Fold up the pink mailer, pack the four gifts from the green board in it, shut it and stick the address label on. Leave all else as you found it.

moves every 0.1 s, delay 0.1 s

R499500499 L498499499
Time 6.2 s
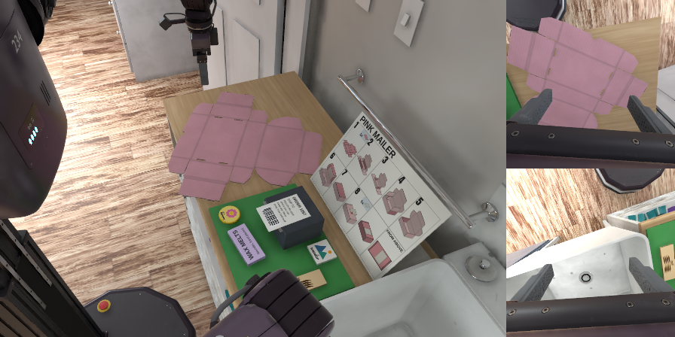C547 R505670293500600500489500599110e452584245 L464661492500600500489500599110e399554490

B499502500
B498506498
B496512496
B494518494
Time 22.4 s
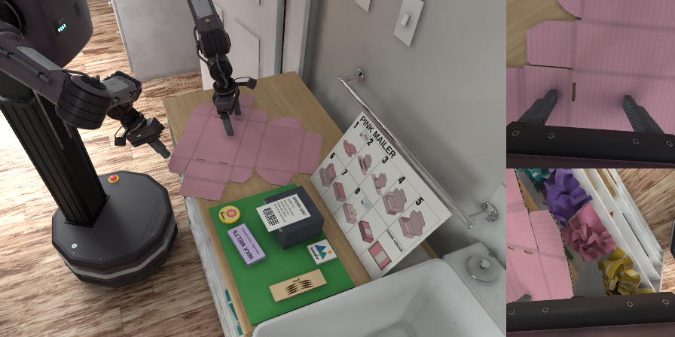C547 R431725471553584489418555517000e413627414 L483719502517598496479500402095e447610561

hold
hold
R508498498
R515496496
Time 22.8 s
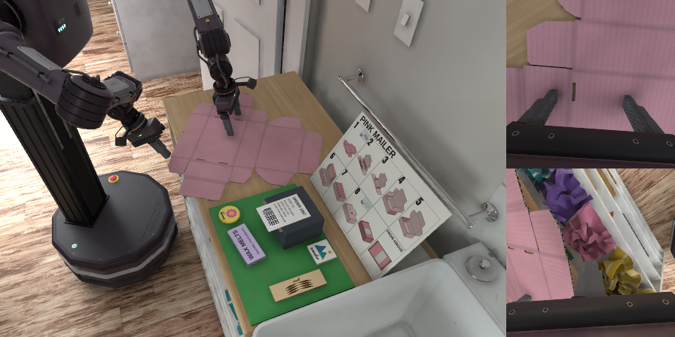C547 R432725471553584489418554517000e413627414 L483719502517598496479500402095e447610561

R511493497501500501500
R504489499501500502500
R502485499501500505500e499488495
R504484499501500508500
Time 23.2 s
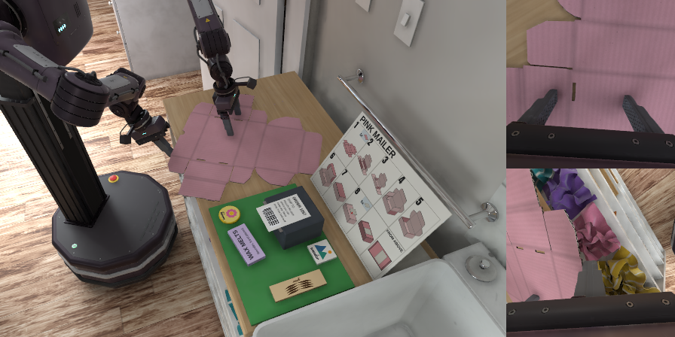C547 R435722470551585490416552517000e412623412 L483719502517598496479500402095e447610561

R509482499502500509500
R513480499502500510500
R522478497502500509500
R531480496502501506500
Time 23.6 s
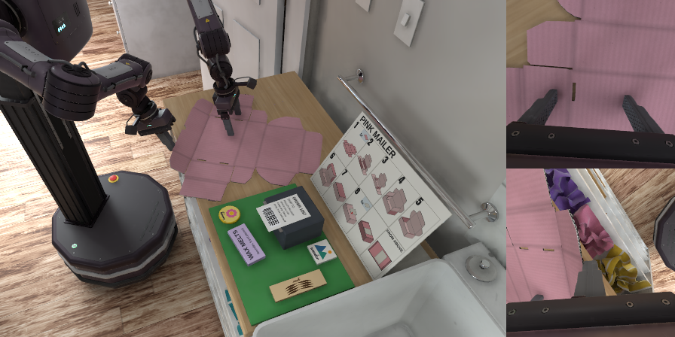C547 R438714469537592492409538518000e411617409 L484719502517598496480500402095e447610561

R538487495
R538497494500500501500
R534506494500500500500e503499502
R529512494e503502505
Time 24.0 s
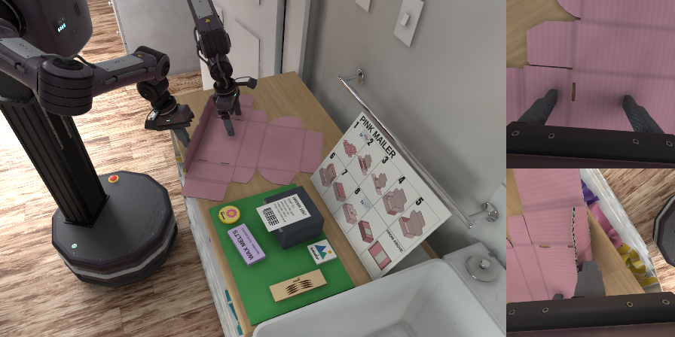C547 R452709467533594493408534519000e411612407 L484719502518598496481500402096e447610561

R519513496
R510511497
R505509498
R504510498
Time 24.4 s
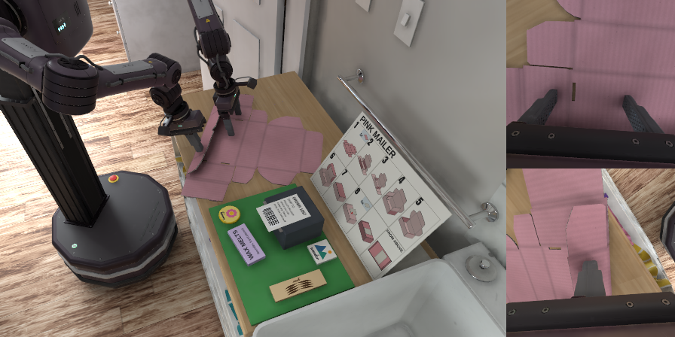C547 R459713466534594494408535519000e412613409 L484719502518598496481500402096e447610561

R504509498
R501507499
R494499500
R486491501
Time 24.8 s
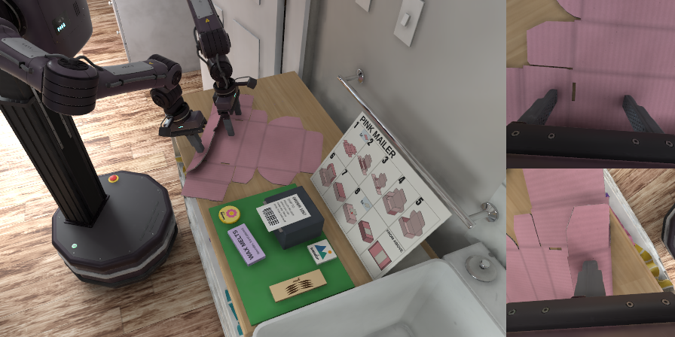C547 R459713466535594493408535519000e412613409 L484719502518598496481500402096e447610561

R481489503
R478492504
R473499506
R470505507e501503500
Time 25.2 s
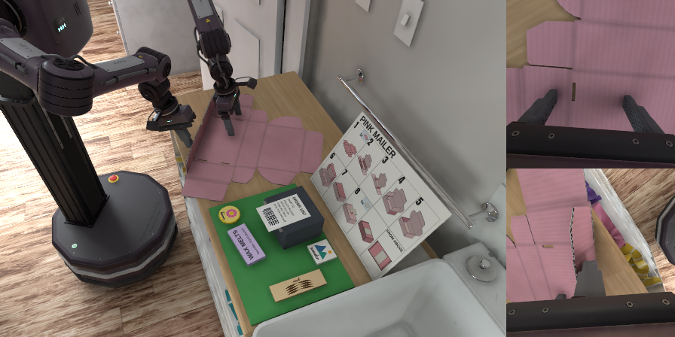C547 R450709467534594493408535519000e411612407 L484719502517598497481500402096e447610561

R480506504
R493502501
hold
hold
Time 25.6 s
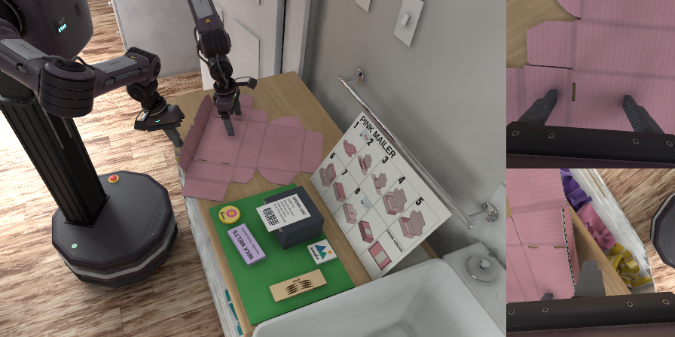C547 R443711468534594493408535519000e411613407 L484719502518598497481500402096e447610561

R500508497503499508500
R500514491506498514500
R501511476506498514500
R503506465504499512500
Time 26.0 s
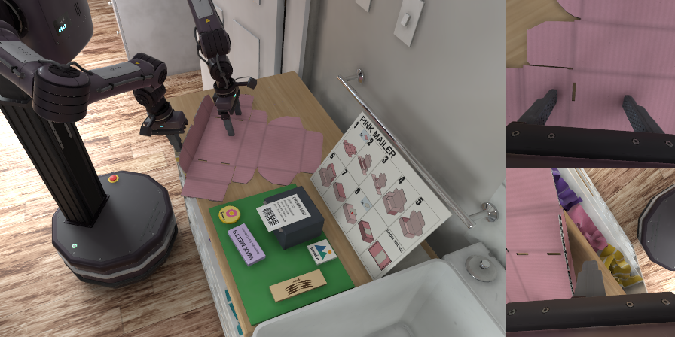C547 R443714465522598499404521519000e408614404 L484719502518598496481500402096e447610561

R507502470504499506500
R512500481504500500500
R517500485505500498500e489497490
R520500487506500500500
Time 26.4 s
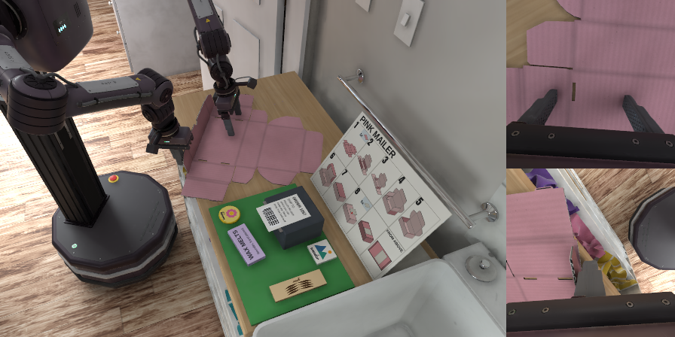C547 R447715454515599505403514519000e401613396 L484719502518598496481500402096e447610561

R523500495507500502500
R525500506507499504500
R526500515506499507500
R525501520505499509500
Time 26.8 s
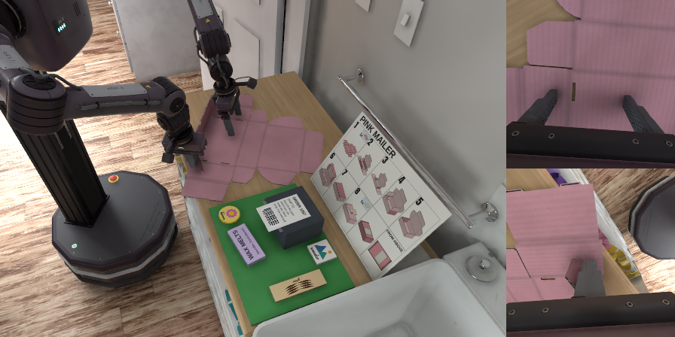C547 R456715453510598516402507519000e401613396 L484719502518598497481500402096e447610561

R520503524502498510500
R512504526500498510500
R500506525498499508500
R490507522496499507500
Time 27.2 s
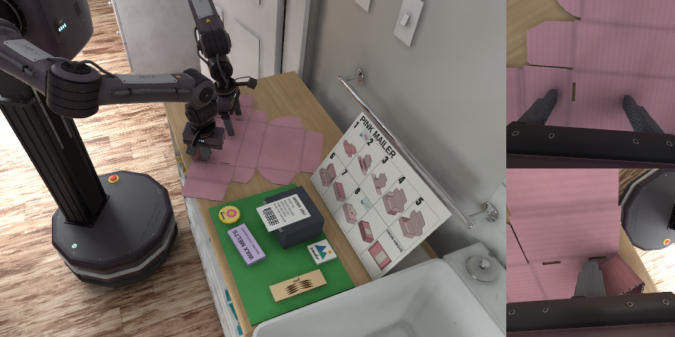C547 R463716463495598518402492517000e412615409 L484719502517598497481500402096e447610561

R486505518495499505500
R487503515496500503500e508500514
R490502511497500501500e504498508
R494501507498500501500
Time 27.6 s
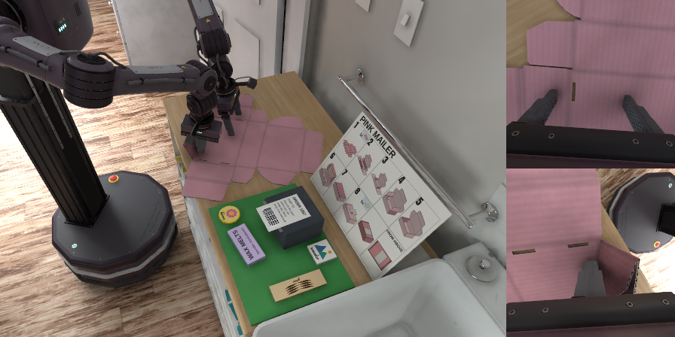C547 R458718471488599512402487517000e417616418 L484719502518598496481500402096e447610561

R496501505499500501500
R499501503
R507501494503500499500
R515501484506500497500
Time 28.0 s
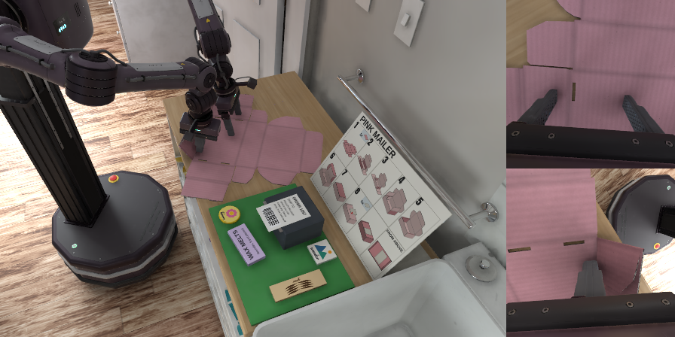C547 R458718471488599511402487517000e418616419 L484719502517598496481500402096e447610562

R518500474506501494500
R513498470505501491500
R497497471503502489500
R483496476500502489500
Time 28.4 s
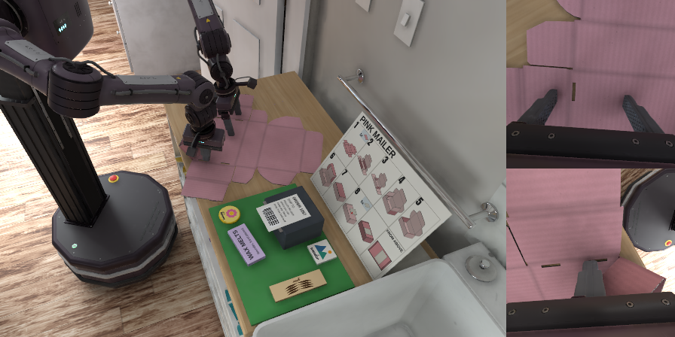C547 R463717460499598518402496517000e412616410 L484719502517598497481500402096e447610561

R485497487
hold
R501500501500500500500
hold
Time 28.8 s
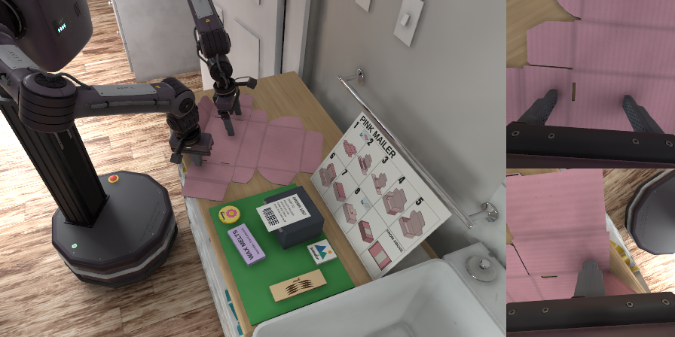C547 R458716455507598518402504519000e404615399 L484719502518598496481500402096e447610562

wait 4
R500501501
hold
hold
hold
R506496492495484500500e511490510
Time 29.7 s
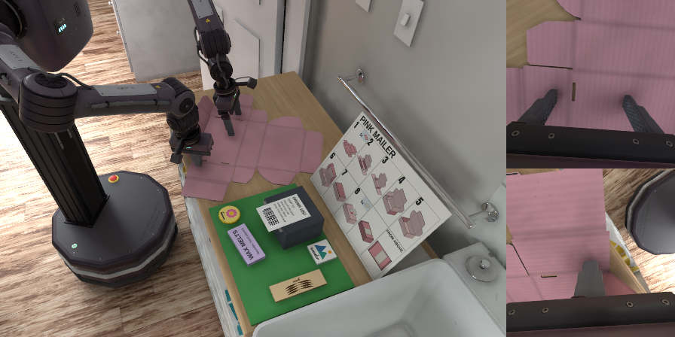C547 R458717455507598518402504519000e404615399 L484719502518598497481500402096e447610561

R512491483490469501500e519480519
R516489480488464501500
R517492480488463500500
R521495480490462498500
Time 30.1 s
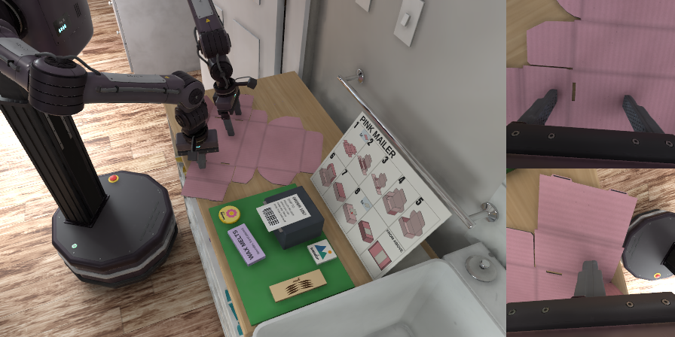C547 R462714449502600508402503481000e409608405 L484719502518598496481500402096e447610561

R525498481493462496500
R528501482494462495500
R530504484495462494500
R531505485495461494500e504506505
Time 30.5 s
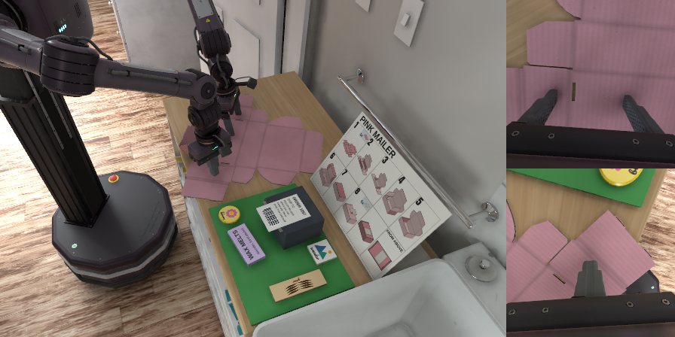C547 R473712441506600497428502430000e414604412 L484719502518598497481500402096e447610562

R530505485495463494500e503510502
R523510488497471495500e502511504
R515513492498480497500e504512504
R507510497499490498500
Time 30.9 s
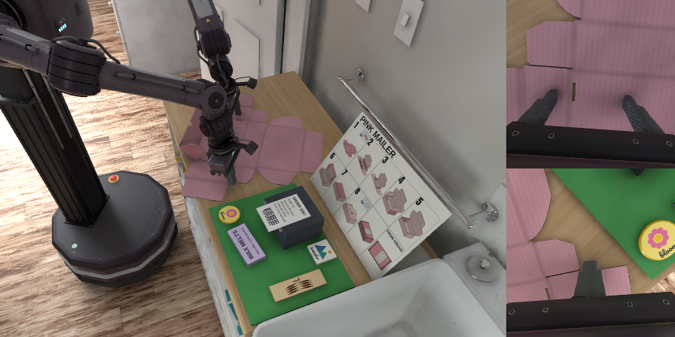C547 R485715434516599497473501404000e415606414 L484719502517598497481500402096e447610561

hold
R500500500
hold
R501501501
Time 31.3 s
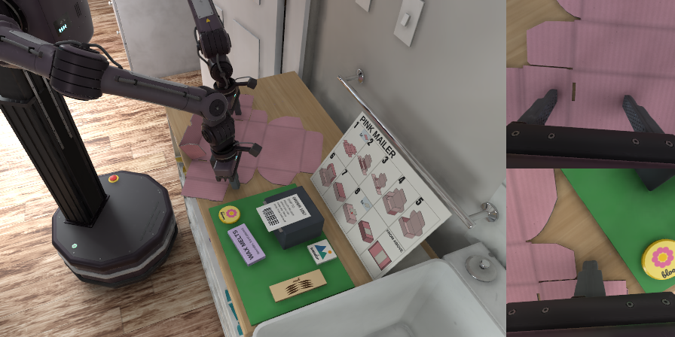C547 R487718433518598497482501402000e415608414 L484719502518598496481500402096e447610562

R502505504
R503509508499501501500
R503507509
R503503510500500500500
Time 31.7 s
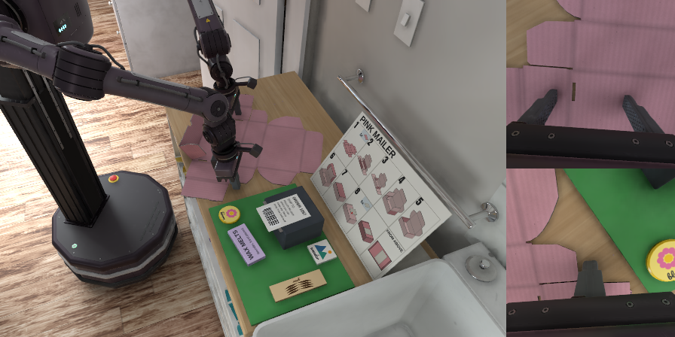C547 R487719435517598497481500402000e417610416 L484719502518598497481500402096e447610562

hold
R502502507
R502500506
R501498504
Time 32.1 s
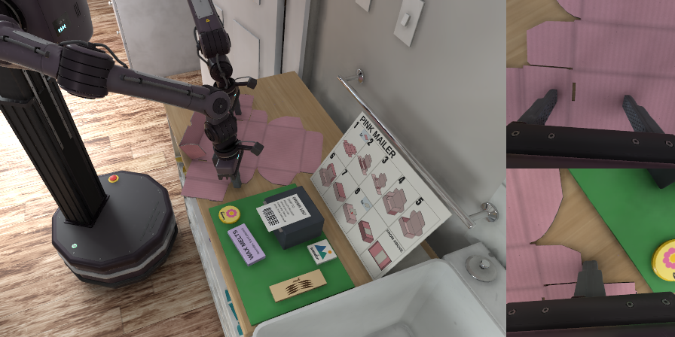C547 R488719436517598496481499402000e417610418 L484719502518598496481500402096e447610562

R501494503
R501490504
R501487506
R502485508
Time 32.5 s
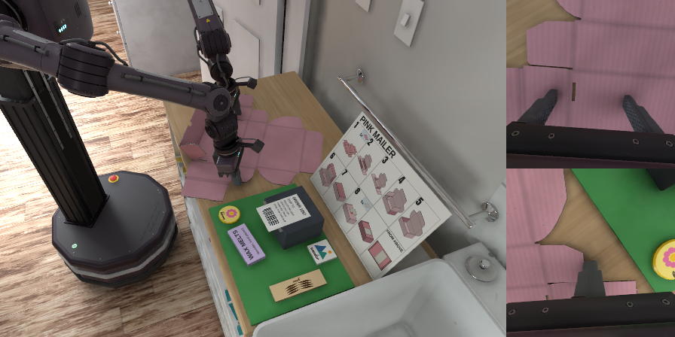C547 R488717437517599496481499402000e417609418 L484719502517598497481500402096e447610562

R502484511
R503484513
R503486516
R503488516502499500500
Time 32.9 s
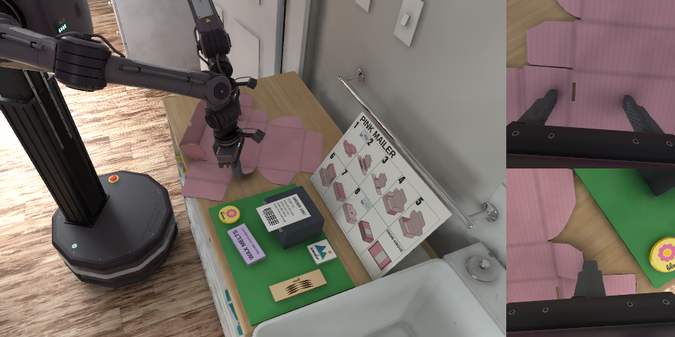C547 R489711440517598496481499402000e417605418 L484719502518598497481500402096e447610562

R502492508506499499500
R500499496510500498500
R497511484513500497500
R496521480515500497500
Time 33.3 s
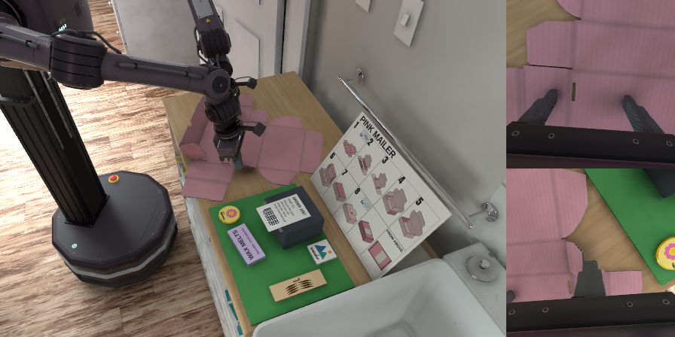C547 R489707442518598503482507402000e415604414 L484719502518598496481500402096e447610561

R498527488513500498500
R500525499511500498500
R501513507509500498500
R502499509508500498500
